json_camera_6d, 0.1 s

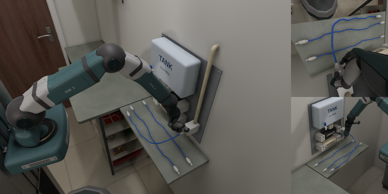R 206 186 996, 75 62 22, -44 22 87, 17, tips 18 24 107, 17 71 107, 7 43 69. Camera 1775, 0 -76 -65
{"arm": {"position": [0.206, 0.186, 0.996], "rotation": [-0.491, 0.750, -0.443, -0.443, 0.223, 0.869], "gripper": 0.017, "thumb": [0.018, 0.024, 0.107], "index": [0.017, 0.071, 0.107], "middle": [0.007, 0.043, 0.069]}}

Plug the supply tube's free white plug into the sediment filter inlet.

{"arm": {"position": [0.185, 0.165, 0.998], "rotation": [-0.607, 0.731, -0.312, -0.348, 0.109, 0.931], "gripper": 0.018, "thumb": [0.017, 0.024, 0.107], "index": [0.017, 0.070, 0.108], "middle": [0.007, 0.043, 0.074]}}
